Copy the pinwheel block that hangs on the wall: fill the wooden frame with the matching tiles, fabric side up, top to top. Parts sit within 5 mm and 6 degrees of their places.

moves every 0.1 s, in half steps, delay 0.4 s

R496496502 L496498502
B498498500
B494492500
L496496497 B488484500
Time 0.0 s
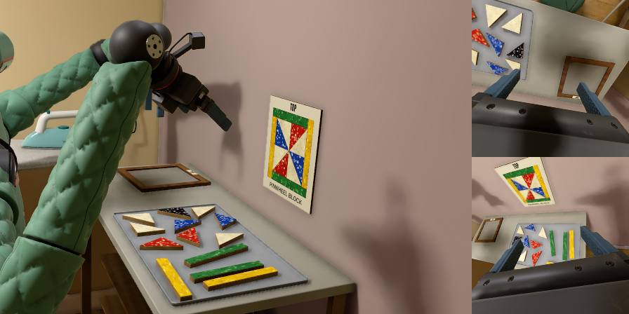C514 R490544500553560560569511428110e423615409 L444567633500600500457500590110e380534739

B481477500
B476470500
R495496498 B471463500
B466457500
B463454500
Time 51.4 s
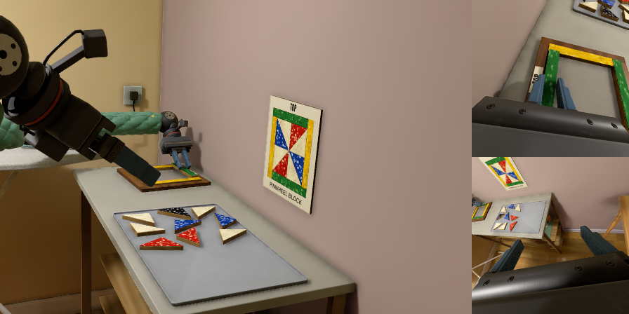C514 R469544409553560560569512428110e402616318 L464629706540562432414500450024e335593675

hold
L496498502502500499540
hold
hold
hold
hold
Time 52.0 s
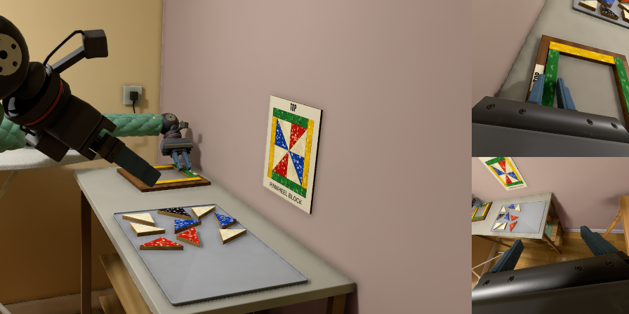C514 R469544409553560560569512428110e402616318 L464630706539561431413500450024e336593674

hold
L496490497
L497480495500498500500
L496470478500496500500
L493468448500492500500
L489470426500490500500
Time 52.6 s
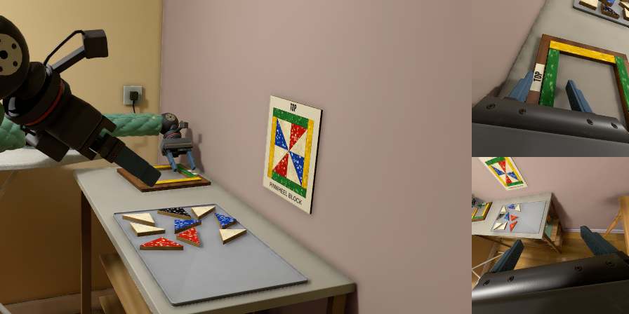C514 R469544409553560560569512428110e402616318 L464630706539562432413500450064e336593674

L489474408500486500500
Re502494499 L489482403500486500500e438490514
L490488401500486500500
L489490399500486500500
L488490397500486500500
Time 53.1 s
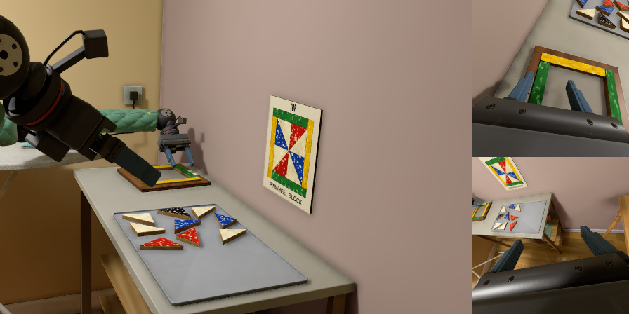C514 R469544409553560560569512428110e402616318 L462622691544562436418500443064e320591679

L490492401501486502500
L489494399501484502500e477484502
L489494399500486500500
L488494397500486500500
L489496399500486500500
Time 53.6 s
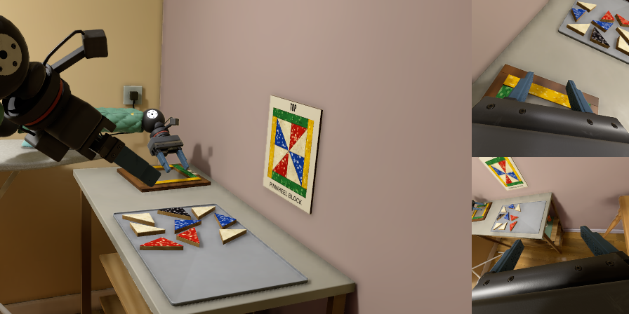C514 R469544409553560560569512428110e402616318 L460620666552563442425500434064e305588681

L487496400501486502500
L488496401501486502500e508478498
L488498401500486500500e510472497
L489498399500486500500
L488500401501486502500
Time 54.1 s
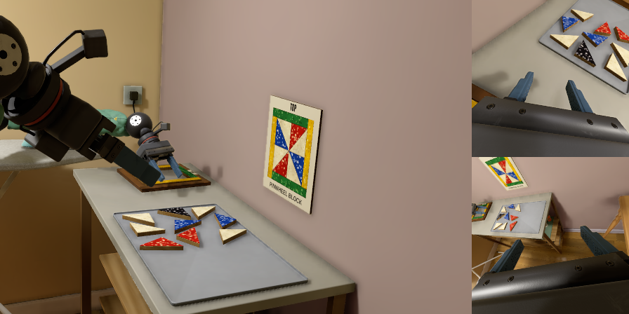C514 R469544409553560560569512428110e402616318 L458620639559564450435500424064e300584682

L489498403501486502500
L488500401499486503500
L490500401498486501500
L490504401500484500500
L488504401501484502500e565476487
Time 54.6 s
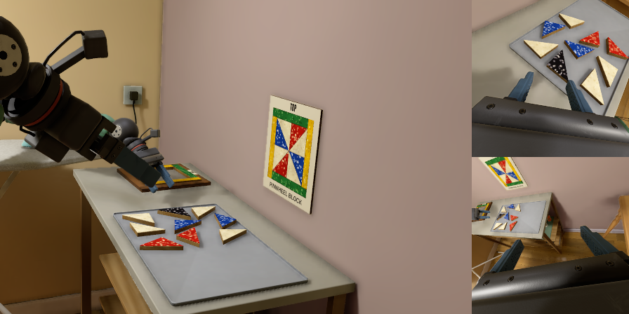C514 R469544409553560560569512428110e402616318 L455620611564565460446501416064e304576681

L488504401501486502500e571484486
L489506408501486502500e575494484
L490512414498488501500e574502483
L491510431498490501500
L493510452500492500500
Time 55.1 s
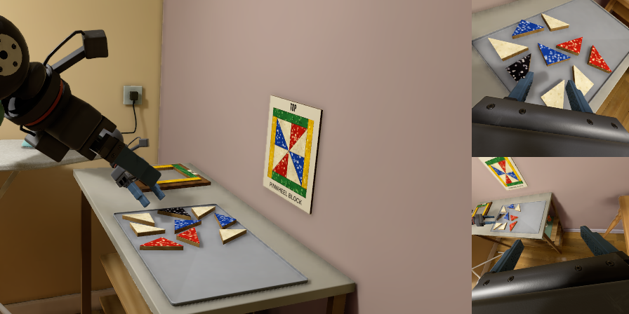C514 R469544409553560560569512428110e402616318 L453621584568566469459500409064e318570678

L495510471500496500500
L496506487
L496502497
hold
L498500501
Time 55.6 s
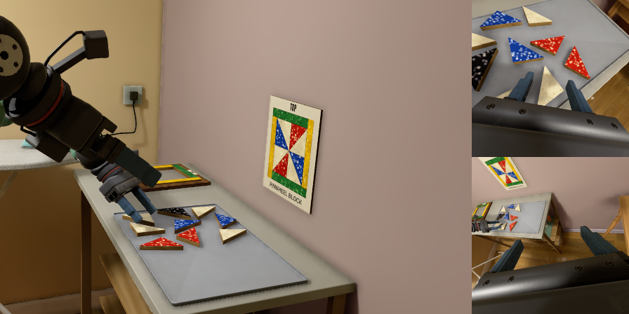C514 R469544409553560560569512428110e402616318 L451624565571567476468500405064e332571674

hold
hold
hold
hold
L496496502
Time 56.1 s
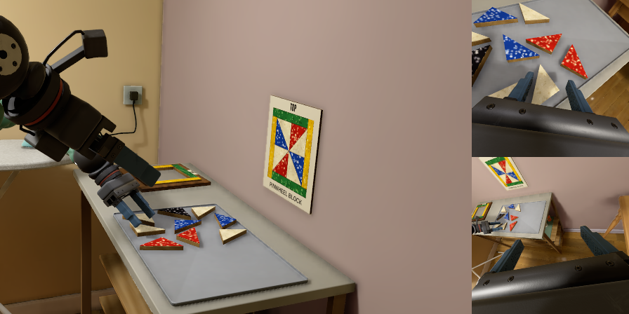C514 R469544409553560560569512428110e402616318 L451626564570567476468500405064e333572674

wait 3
L496504502500498500500
L496512502
L496518502
L498518501e510508497
L498514501
L498506501
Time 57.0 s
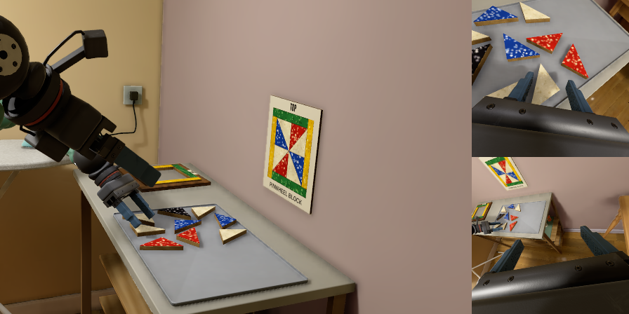C514 R469544409553560560569512428110e402616318 L451627565571567477469500405064e333573674

hold
L496498502
hold
hold
L497498499500500500483
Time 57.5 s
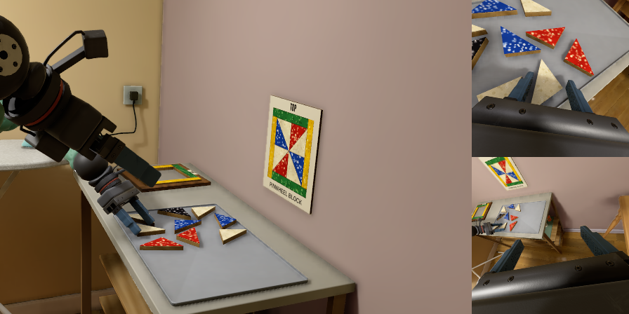C514 R469544409553560560569512428110e402616318 L451631565571567477469500405064e333574674

hold
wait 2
L498494501
L499484503
L498472510500498500490
L499460534500490500500
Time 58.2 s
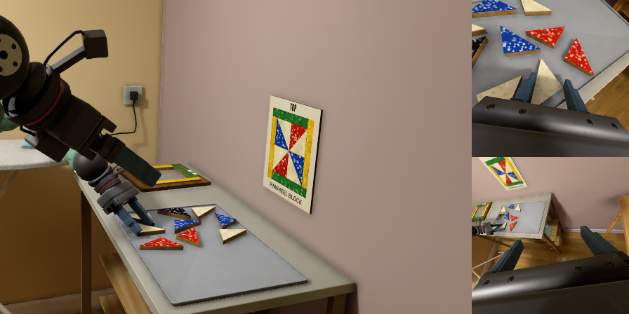C514 R469544409553560560569512428110e402616318 L451631565570567477469500405052e334574674

L501452562500480500500e471480505
L499460587500470500500e459484511
L502470606500464500500e455496513
L503482614500462500500e459502511
L503486612502464499500e464504508
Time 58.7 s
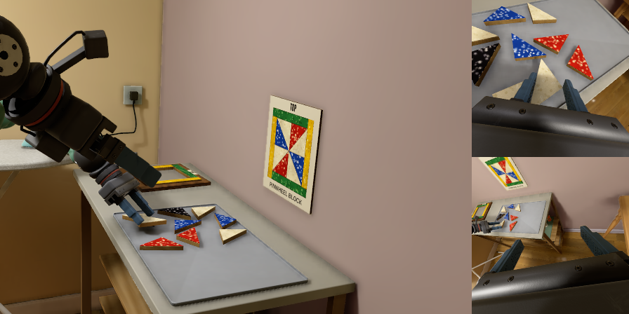C514 R469544409553560560569512428110e402616318 L451623571572567482476500403052e329571675

L503488612502462499500e467504509
L502490615500462500500e470508508
L502492610500462500500e478504506
L500496611502462499500e484504503
L502496610502464499500e489502501
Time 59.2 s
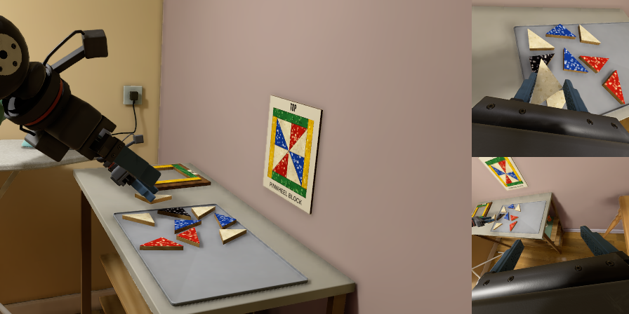C514 R469544409553560560569512428110e402616318 L453618601574567507509500400052e316571678

L501496613500462500500e492506502
L502496610500462500500e499508503
L501498613500462500500e503506501
L501500608502464499500e506502499
L501500608502464499500e513504498
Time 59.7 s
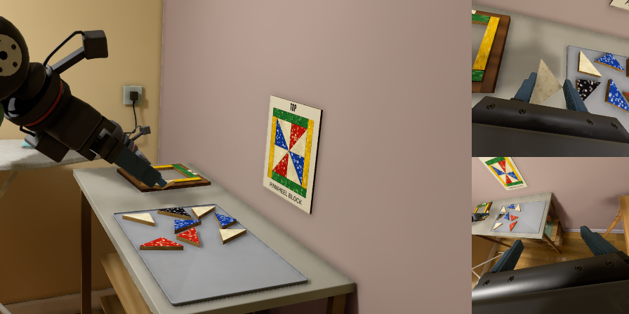C514 R469544409553560560569512428110e402616318 L454617631567567532543500410052e309572679

L502498610500462500500e517504499
L500502611500462500500e519502498
L500504611502464499500e521500497
L500504606502464499500
L500506606500464500500
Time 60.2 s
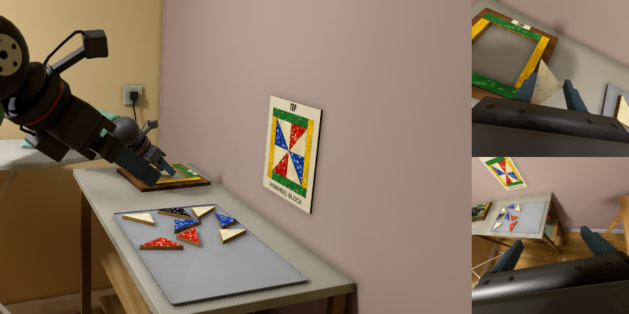C514 R469544409553560560569512428110e402616318 L455618662552567553571500430052e309573680

L500510606500464500500
L498512598502466499500e537502493
L499512585502472499500
L499512563500478500500
L499514540500486500500
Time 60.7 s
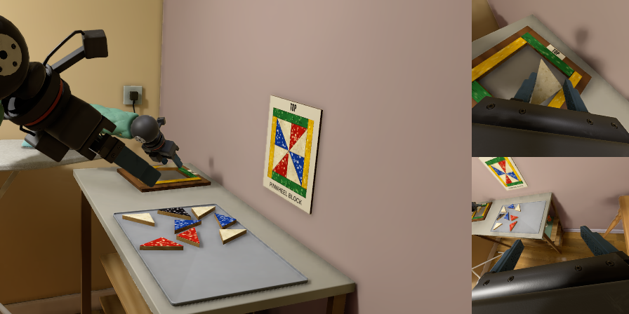C514 R469544409553560560569512428110e402616318 L455620691531567567591500458052e314574679

L500510522
L497506508500498500500
L496502502
hold
hold
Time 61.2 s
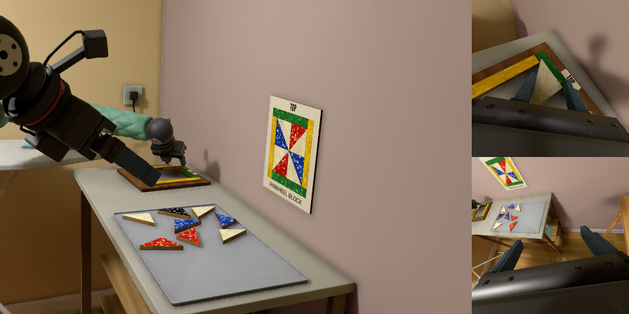C514 R469544409553560560569512428110e402616318 L456624706519567572597500475052e319575678

hold
L497502499
L498506496
L499510498
L498510501
L496510502
L496508502
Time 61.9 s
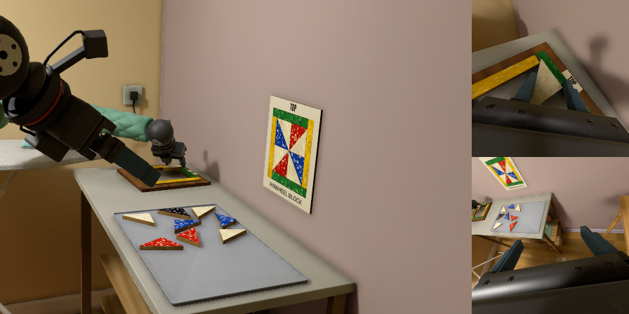C514 R469544409553560560569512428110e402616318 L455626706518567572597500475052e320576678

L499504503
L501502506
hold
hold
hold
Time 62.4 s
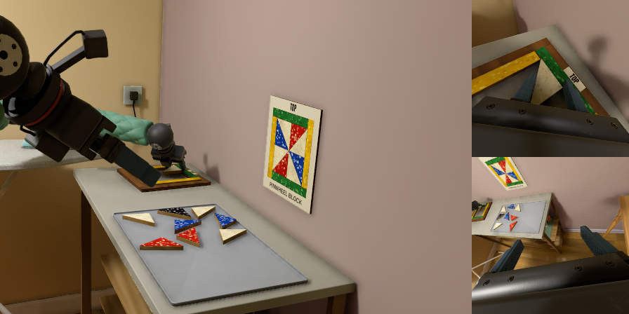C514 R469544409553560560569512428110e402616318 L456629706518567572597500475052e320577678

L498498501500500500512
hold
hold
hold
L497492499
L498480496
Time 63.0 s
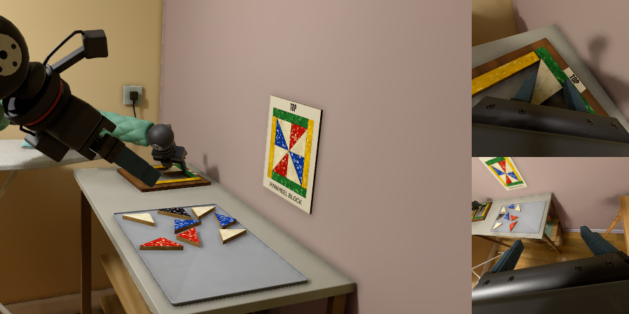C514 R469544409553560560569512428110e402616318 L456629707518567572597500475064e320577678

L500470478501502497500
L504466449501506497500e515484495
L508468423500508500500
L512474405500508500500
L514486400500510500500
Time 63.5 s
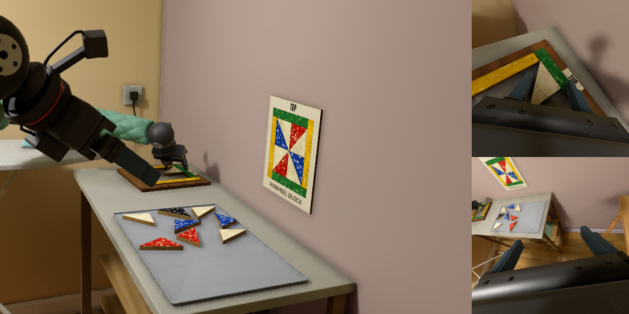C514 R469544409553560560569512428110e402616318 L456626705519567572597500475064e320576678

L513490398500510500500e537490489
L512492399500510500500e540490487
L512492395500510500500e542490486
L513494396500510500500e546492485
L513496396500510500500e549494483
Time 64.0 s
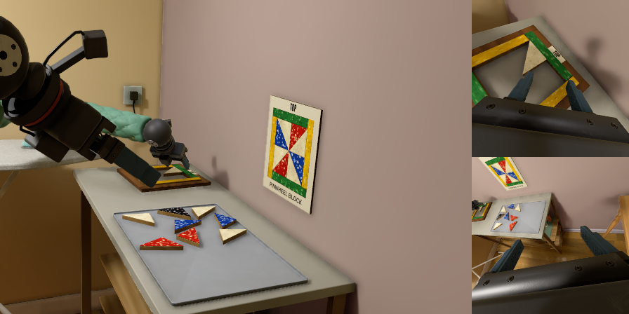C514 R469544409553560560569512428110e402616318 L460620680525566571594500466064e325572676

L513496394500510500500e553496481
L513496396500510500500e553496481
L512498401502510499500e556494478
L513500398502510499500e562492472
L513500394500510500500
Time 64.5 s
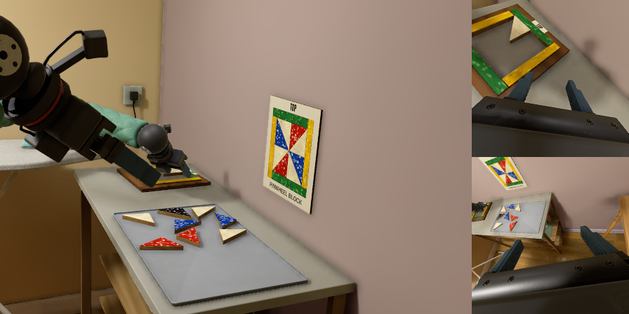C514 R469544409553560560569512428110e402616318 L464619648533566568590500457064e335569673

L513498398500510500500
L513502396499510498500e566498466
L513502396499510498500e567496464
L513504396500510500500e570500460
L513506396500510500500e571502457
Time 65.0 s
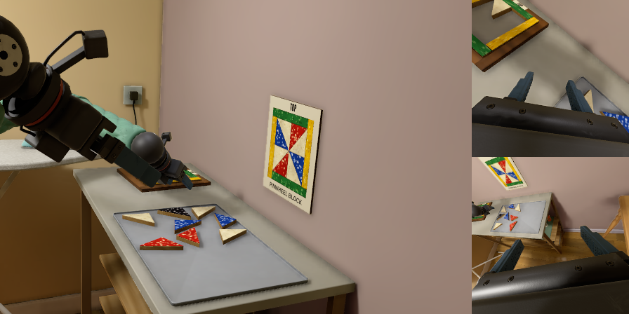C514 R469544409553560560569512428110e402616318 L469620620539565565586500448064e350568666

L511508406500510500500e566504457
L510510413500510500500e561508460
L507512432500506500500e552510464
L506514448500506500500e543510469
L503510470
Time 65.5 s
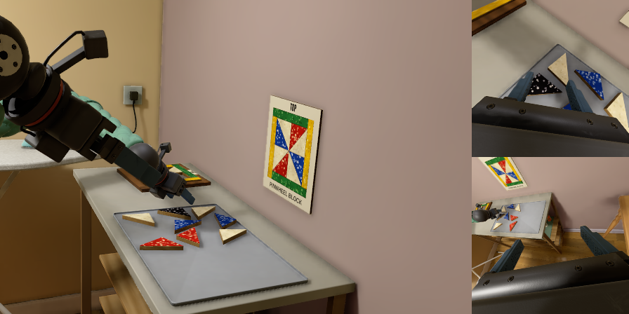C514 R469544409553560560569512428110e402616318 L472622595545564562581500441064e366566656

L498506487
L496502497
hold
hold
hold
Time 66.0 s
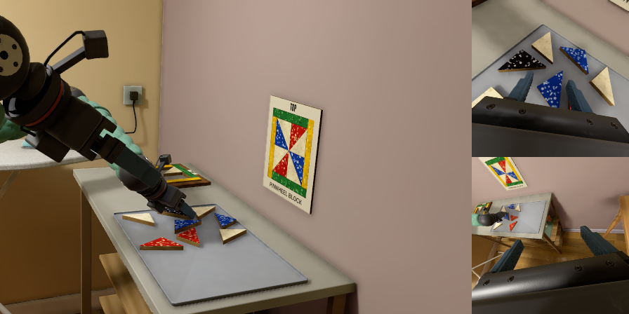C514 R469544409553560560569512428110e402615318 L474625583547564560578500438064e374568651

L500504500
L500510500
L500516500
L497518499
L497514499
L498508501
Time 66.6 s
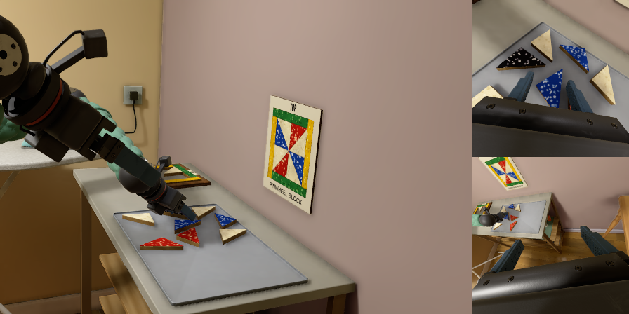C514 R469544409553560560569512428110e402615318 L474627583547564560578500438064e375569650

hold
hold
hold
L496496502499500498482
hold
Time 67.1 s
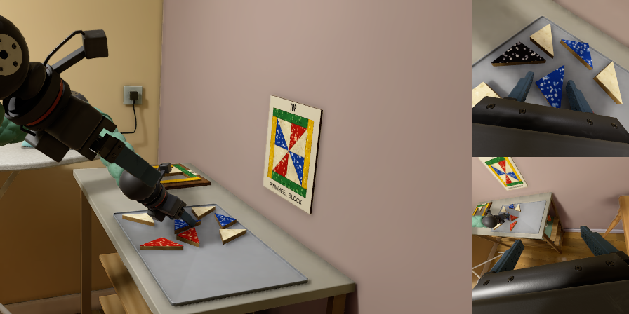C514 R469544409553560560569512428110e402615318 L474631582547564560578500438064e376571650

L498498501
hold
L498490501
L496478502
L493464519500498500490
L487454546500496500500e471478518
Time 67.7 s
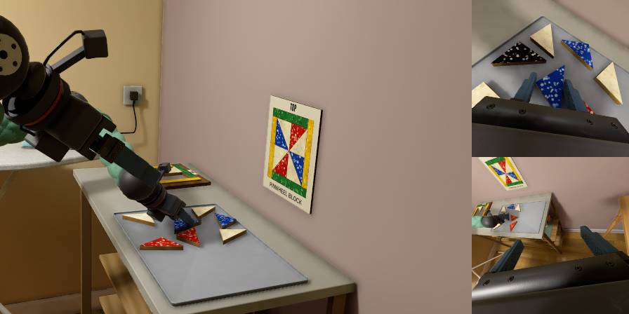C514 R469544409553560560569512428110e402615318 L474630583548564560578499438052e375571650

L478454575500494500500e451478532
L472464595500492500500e439488540
L471476607500490500500e436500542
L470484610500488500500e437504539
L469488610502488499500e436506537
